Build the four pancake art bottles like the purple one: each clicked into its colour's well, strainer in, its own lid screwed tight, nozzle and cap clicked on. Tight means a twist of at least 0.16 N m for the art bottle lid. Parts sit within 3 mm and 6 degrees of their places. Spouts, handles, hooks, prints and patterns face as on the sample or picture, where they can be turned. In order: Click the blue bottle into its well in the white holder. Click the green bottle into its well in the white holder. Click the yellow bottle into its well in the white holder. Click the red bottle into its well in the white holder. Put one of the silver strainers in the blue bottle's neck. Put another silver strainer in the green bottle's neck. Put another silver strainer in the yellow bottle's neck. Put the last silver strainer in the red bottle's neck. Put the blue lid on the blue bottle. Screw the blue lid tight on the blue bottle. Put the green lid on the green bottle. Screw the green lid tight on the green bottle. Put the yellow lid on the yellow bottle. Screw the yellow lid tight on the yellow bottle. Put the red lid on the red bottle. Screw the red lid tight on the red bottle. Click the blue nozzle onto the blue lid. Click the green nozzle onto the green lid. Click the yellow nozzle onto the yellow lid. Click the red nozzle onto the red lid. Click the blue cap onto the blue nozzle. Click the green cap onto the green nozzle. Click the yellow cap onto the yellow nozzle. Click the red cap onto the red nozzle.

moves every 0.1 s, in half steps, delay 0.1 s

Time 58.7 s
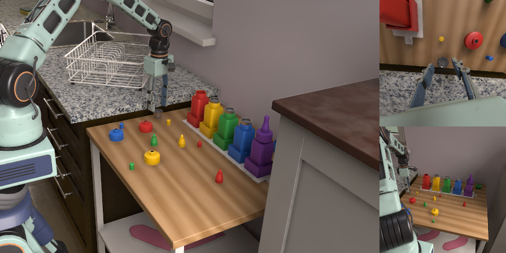C528 R475662606500600500436500423056e423546551

R498526500
R500524500
R500514500
hold
hold
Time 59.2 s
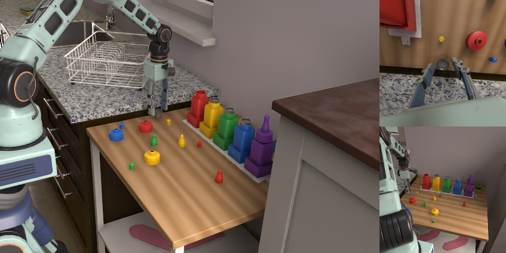C528 R475666606499600500436500423056e424548552

R500500500500500500474
hold
hold
hold
hold
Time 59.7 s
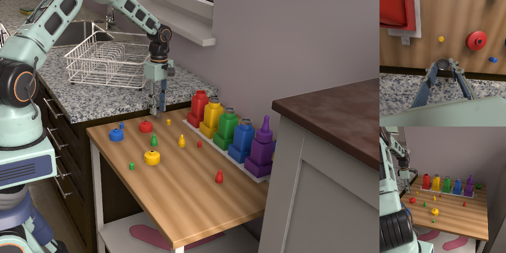C528 R475666606499600500436500423037e424548552

hold
R500500500500500500492
hold
hold
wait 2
R500480500500494500500
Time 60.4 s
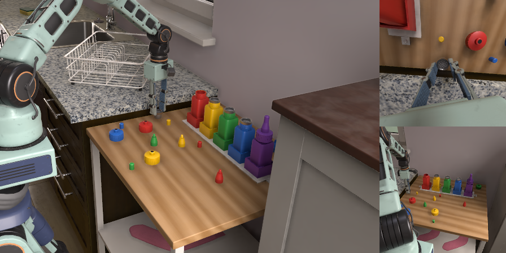C528 R475666606499600500436500423036e424548552

R502456500500488500500
R510430497500478500500
R523416492500468500500
R539412489500464500500
R553418484498464500500
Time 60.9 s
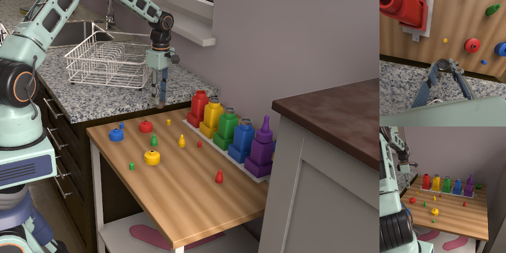C528 R477653605500600501449500414036e424542548

R566424481498464502500
R574432480500464502500
R580442476500464500500
R582452474500464500500
R586462475500464500500
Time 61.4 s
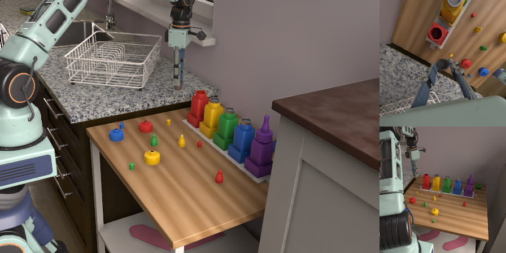C528 R497631599499600500485500401036e437543540

R582478476500464500500
R561504485500464500500
R535526491500466498500
R514522497500478498500
hold
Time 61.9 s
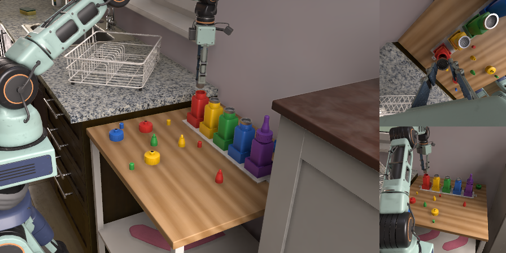C528 R513631595499600500517500401036e447551539

R500500500
hold
R500502500
R500510500
R500520500
R500528500
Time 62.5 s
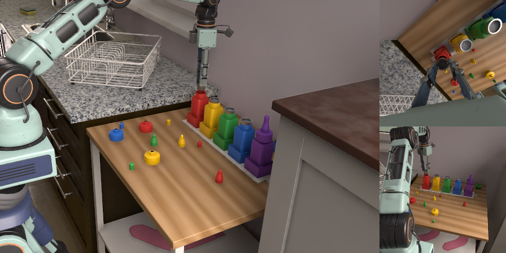C528 R513632595499600500518500402036e447551539

R500532500
R500526500
R500516500500500500520
R500508500
hold
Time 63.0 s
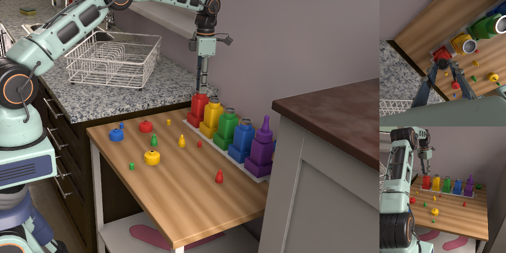C528 R513639595499600500518500402039e447553540

hold
hold
hold
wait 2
R490484495500498500500
R477472488500496500500
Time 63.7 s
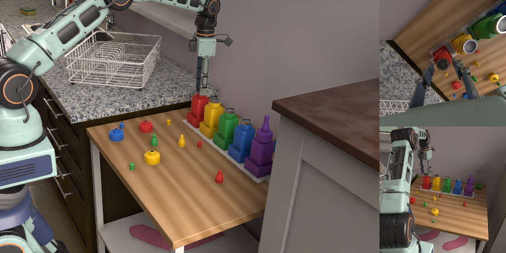C528 R513639595499600500518500402056e447552539

R450478478502492500500
R426500468500490500504
R411514461500490500500
R409520459500490500507e438436475
R409526459498488500500e442446475
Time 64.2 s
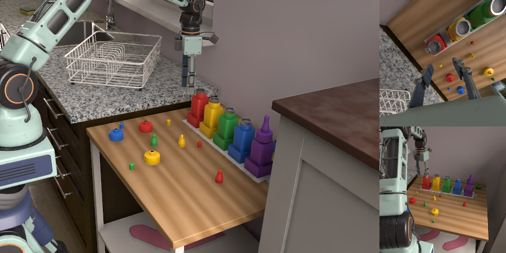C528 R496637587500600501526501403062e433533532

R409530461498488500500
R409532461498490502500
R411532459498490502500
R413534459500488502500
R411536459500488502500
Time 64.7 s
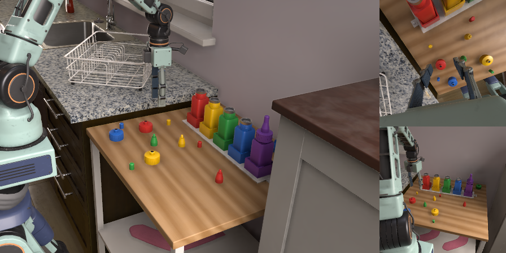C528 R474644577500600500535500406066e423524526

R413536461500490502500
R413538463498490502500
R419540463498490500500
R424544466500488500500
R444542473500488502500
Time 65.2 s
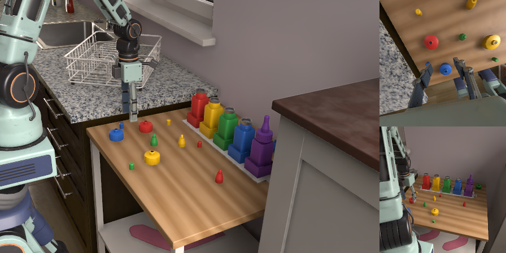C528 R449656565501600500545500411066e413518521

R465536485500490502500
R485522493
hold
hold
R500500500
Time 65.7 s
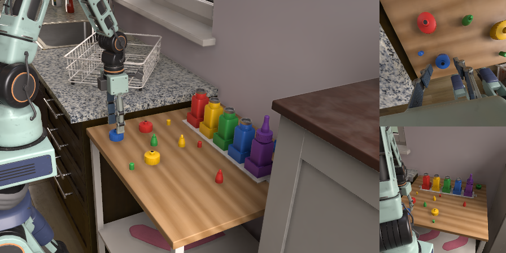C528 R442662562500600501550501414066e414519522

hold
hold
R500514500
R500528502
R500534502498498500500
R500532500
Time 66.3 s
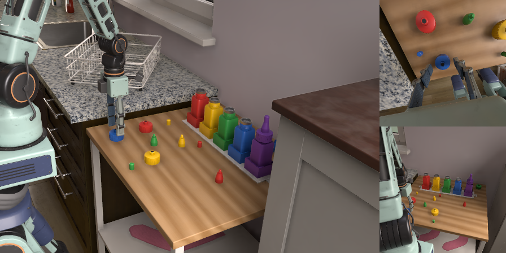C528 R442666562500600500550500414066e416521526

R500524500500500500500
R502512500
R502504500
hold
hold
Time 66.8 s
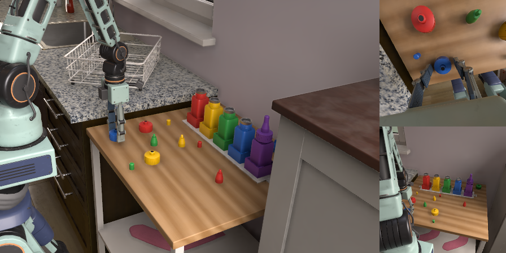C528 R442670562500600500551500414066e418523528

R500500500500500500479
hold
hold
hold
hold
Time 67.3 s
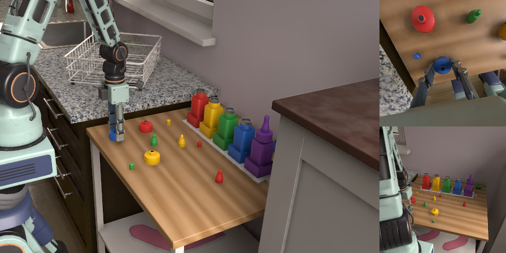C528 R442670562499600500551500414047e418523528

hold
R504480498500492500497
R514460495500484500500
R539450489500470500500
R565450485500456500500
R582452482500450500500
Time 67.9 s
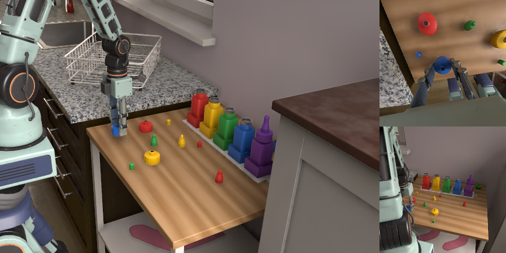C528 R448662561500600500565500424047e419519520

R588456479500450500500
R590458477500448500500
R590462477500448500500
R594462477500448500500
R594464477500450500500
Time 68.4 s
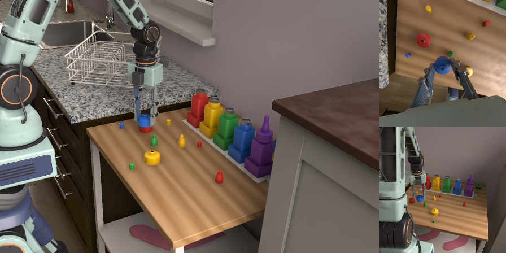C528 R472650555499600500593501463047e428519511

R592466479500450498500
R592466477500450498500
R592466477498450498500
R594468477500450500500
R594468479500448500500
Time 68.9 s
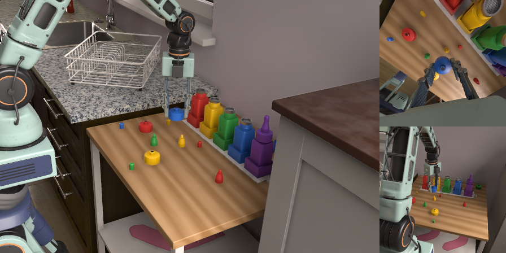C528 R495641550500600500600500504047e437522507

R594470477500450498500
R594470477500450498500
R594472477500450498500
R594474477500450498500
R596478478500448500500
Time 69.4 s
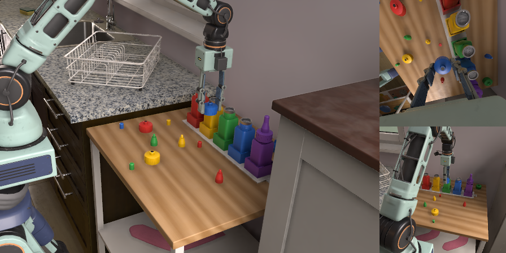C528 R524632544500600500584500554047e454534502

R594486477500450500500
R588496479500450498500
R567510485500448498500
R543522491500452498500
R520518498500472498500
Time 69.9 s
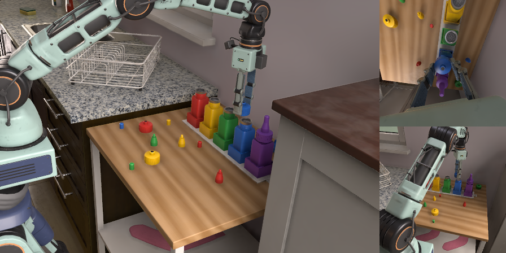C528 R545630539499600500553501585047e466548502

R506506500500490498500
hold
hold
hold
hold
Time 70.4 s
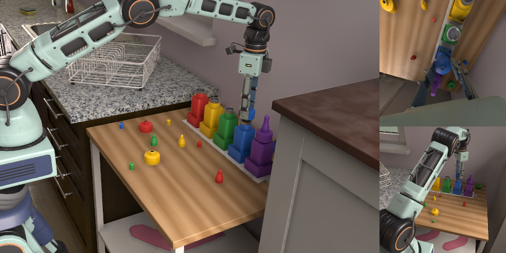C528 R547633538500600500542500591047e468551502

R500512500
R500524502
R500528502
R502522500502500498500
R500518500
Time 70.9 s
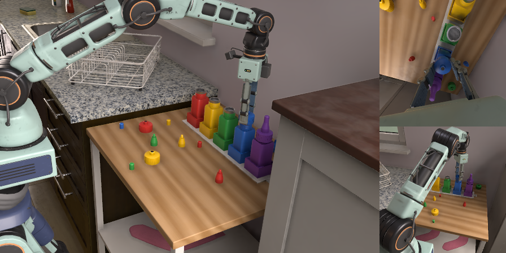C528 R547638539500600500542500591047e469552501

R500512500500508500500
R500506500500546500500
R500504500500586500500
R500504500500608500500
R500504500500612500500
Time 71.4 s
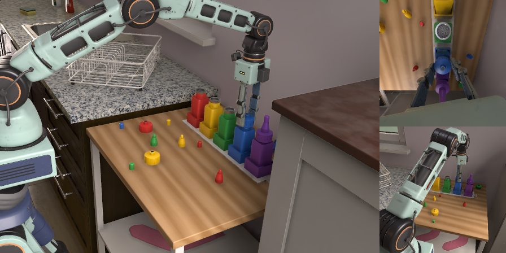C528 R547639538500600500583500556047e468552504

R500504500500612500500
R500504500500612500500
R500504500500610500500
R500504500500610500500
R500504500500612500500
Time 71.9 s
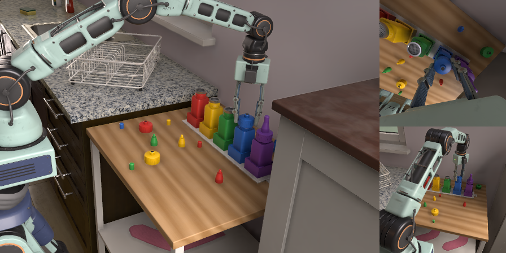C528 R547639538500600500591500458047e466552509

R500504500500612500500
R500504500500612500500
R500504500500612500500
R500504500500612500500
R500504500500610500500e494506524
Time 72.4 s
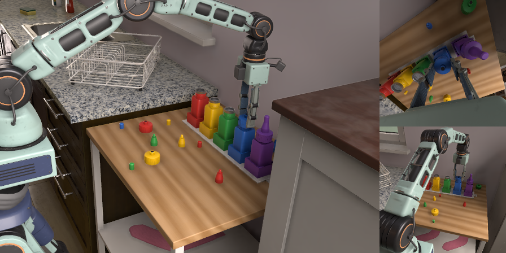C528 R547640538500600500520500402047e465552512

R500502500502612500500
R500502500500612500500
R500502500500612500500
R500502500500612500500
R500502500500610500500
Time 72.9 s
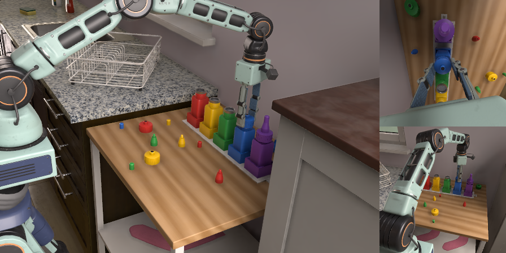C528 R547640538500600500426500433047e464553518

R500502500500610500500
R500502500500610500500
R500502500500602500500
R500502500500564500500
hold
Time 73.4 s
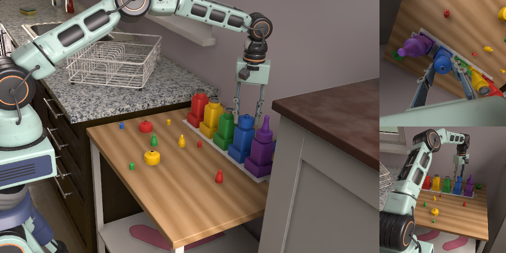C528 R547640538500600501404499526047e462555522

hold
hold
R500500500500500500509
hold
hold
R500500500
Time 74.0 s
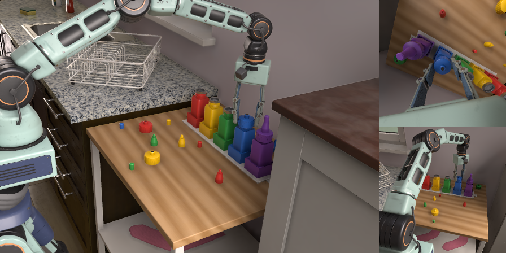C528 R547640538500600501404499528056e462555522

R500500500500476500500
R500498500500434500500
R502498500500404500500
R500498500500392500500
R500500500500390500500
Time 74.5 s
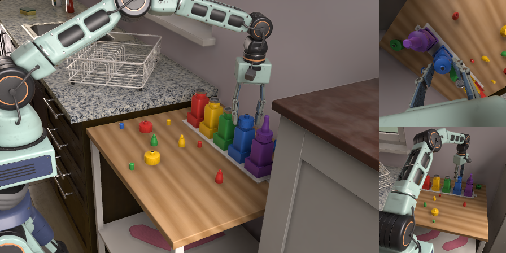C528 R547640538499600501401500486056e463554520

R500500500500390500500
R502500500500392498500
R500500500500390500500
R498500500500392500500
R500500500500390500500
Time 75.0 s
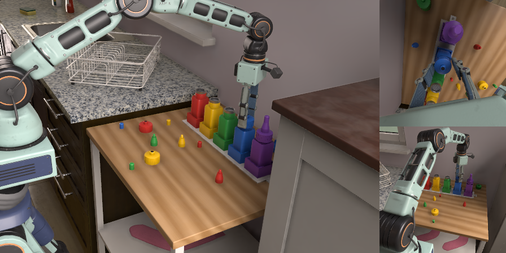C528 R547640538500600500471500404056e464552515

R500500500500392500500e503498490
R500500500500392500500
R500500500500390500500
R500500498500390500500
R500500500500392500500
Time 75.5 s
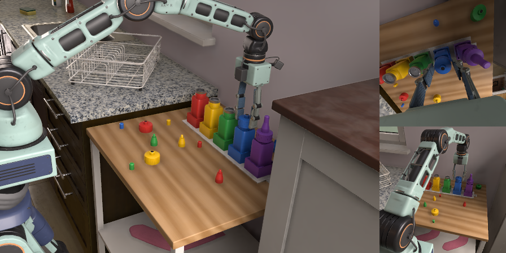C528 R547640538500600501566501425056e466552511

R500500502500390500500
R500500500500392500500
R500500500500390500500
R500500500500390500500
R500500502500392500500
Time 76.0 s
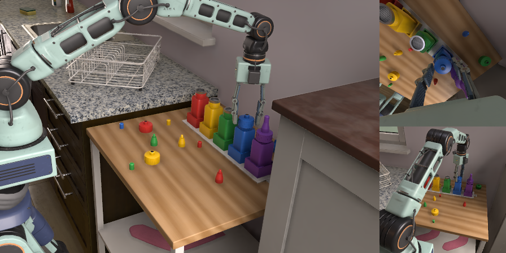C528 R547640538500600501598500518056e468552506

R500500500500414500495
R500500500500452500500
R500500498500482500500
hold
hold
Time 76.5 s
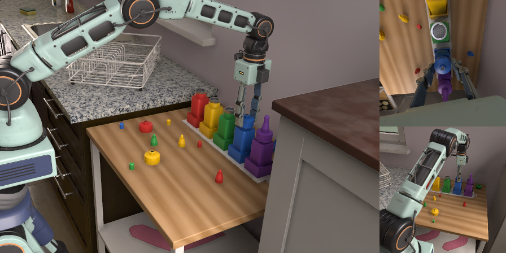C528 R547640538500600500575500566051e468552504

R500500502500502500494
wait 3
R500500500500500500497
hold
hold
R500502500500546500500
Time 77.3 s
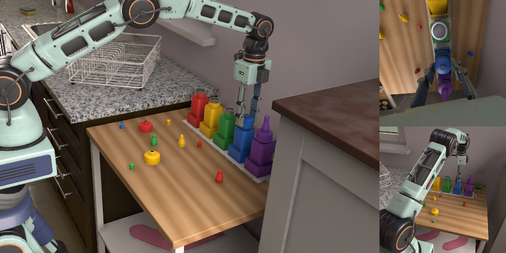C528 R547640538500600500576500565047e468552504

R500502500500590500500
R500502500500610500500
R500502500500612500500
R500502500500612500500
R500502500500612500500
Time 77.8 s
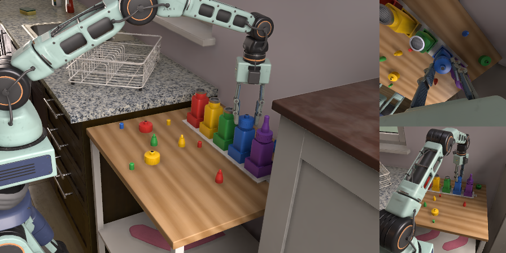C528 R547640538500600501597500476047e467552508

R500502500500610500500
R500502500500610500500
R500502500500610500500
R500502500500610500500
R500502500500612500500
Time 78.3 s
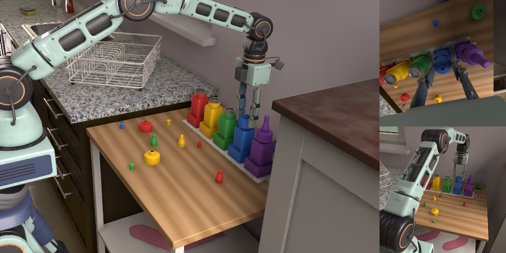C528 R547640538500600501540501408047e465552512

R500502500500612500500
R500502500500612500500
R500502500500610500500
R500502500500610500500
R500502500500610500500
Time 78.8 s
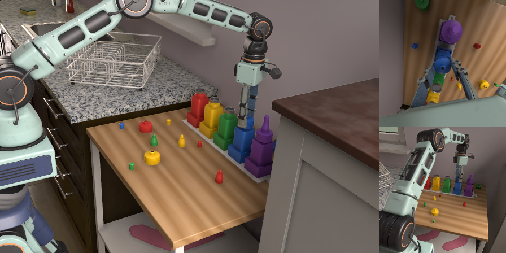C528 R547640538500600500441500420047e464553517

R500502500500610500500
R500502500500610500500
R500502500500612500500
R500502500500604500500
R500502500500564500500
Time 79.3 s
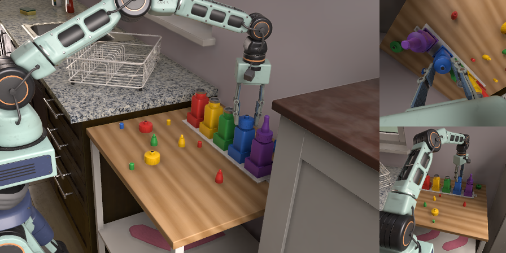C528 R547640538500600500402500518047e463555522

R500502500500524500500
hold
hold
R500502500500498500509
hold
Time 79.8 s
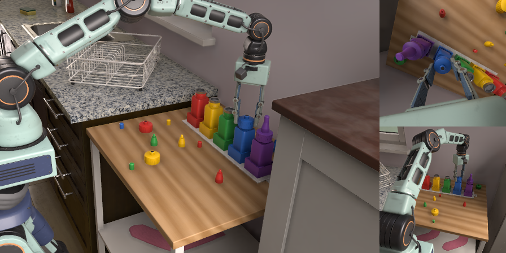C528 R547641538500600500404500528048e462555522

hold
hold
R500498500500492500500
R500498500500456500500
R500498500500414500500e503498492
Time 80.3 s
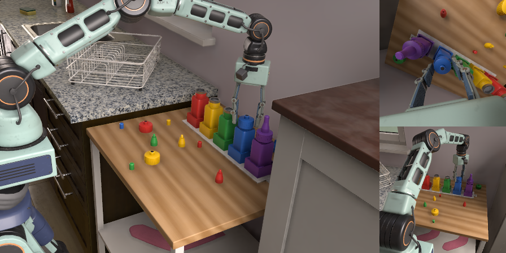C528 R547641538500600500401500515056e463555522

R500500500500394500500
R500502500500392500500
R500500500500390500500
R500500500500390500500
R500498500500390500500
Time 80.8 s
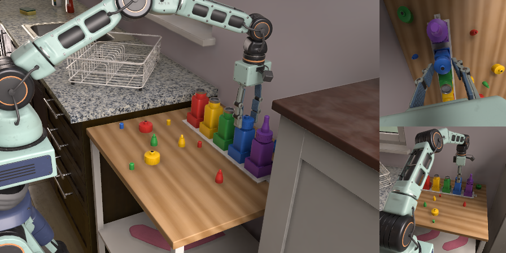C528 R547641538500600500428500431056e463554519

R500500500500392500500
R500500500500390500500
R500500500500392500500
R500500500500392500500
R500500500500392500500
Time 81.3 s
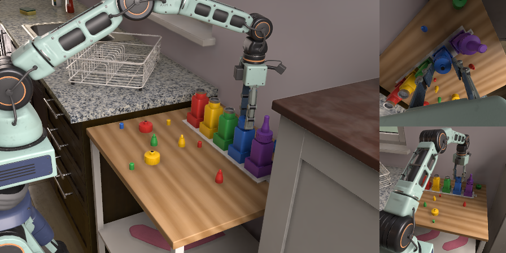C528 R547641538500600501531501405056e465552513

R500500500500390500500
R500500500500390500500
R500500500500390500500
R500500500500392500500
R500500500500392500500
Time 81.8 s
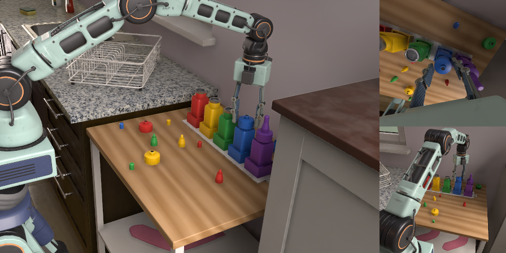C528 R547641538500600501597500477056e467552508

R500500500500390500500
R500500500500390500500
R500500500500396500495
R500500500500434500500
R500500500500472500500
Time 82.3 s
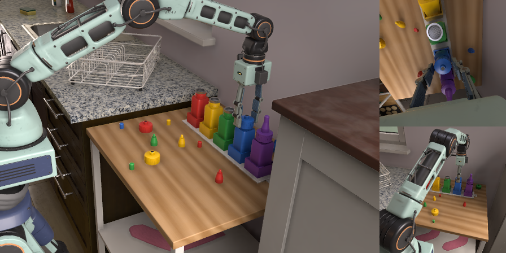C528 R547640538500600501580500560051e468552504

R500500502500492500500
R500500502500498500500
hold
R500502500500500500493
hold
